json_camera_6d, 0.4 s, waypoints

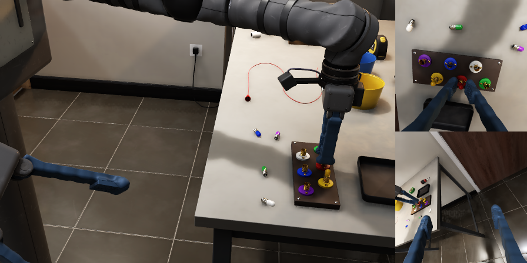R -112 123 512, 79 45 41, -19 82 -53, 124. L 251 43 888, 0 85 52, 19 -51 84, 16. Camera 547, 1 -85 -53
{"right": {"position": [-0.112, 0.123, 0.512], "rotation": [0.583, -0.342, -0.737, -0.194, 0.822, -0.535], "gripper": 0.124}, "left": {"position": [0.251, 0.043, 0.888], "rotation": [-0.982, -0.096, 0.164, 0.190, -0.515, 0.836], "gripper": 0.016}}

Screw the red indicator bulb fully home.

{"right": {"position": [-0.112, 0.123, 0.512], "rotation": [0.583, -0.342, -0.737, -0.194, 0.822, -0.535], "gripper": 0.124}, "left": {"position": [0.251, 0.042, 0.887], "rotation": [-0.677, 0.389, -0.625, -0.736, -0.351, 0.579], "gripper": 0.016}}
